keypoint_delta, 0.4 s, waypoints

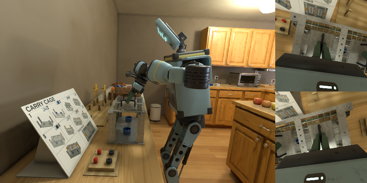R -48 210 1021, -48 88 -1, 0 1 100, 7. L -48 210 851, -50 87 -1, -1 1 100, 7. Base. Camera 1270, 1 17 98, 100 -5 0

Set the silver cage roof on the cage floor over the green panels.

R500505501499500505500500491 L500506502501499494500500509 B500500500
